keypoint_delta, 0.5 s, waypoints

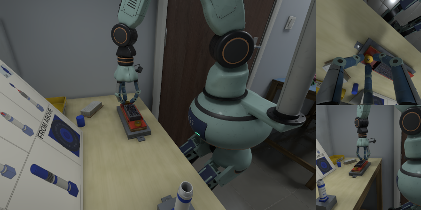R -115 279 583, 0 100 0, 48 0 -88, 24, tips 0 -20 146, 18 10 147, -17 9 146. Base. Camera 337, 3 45 89, 100 -7 0

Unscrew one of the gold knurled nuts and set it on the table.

R500500500551499500450500500t500500500i501500500m499501501
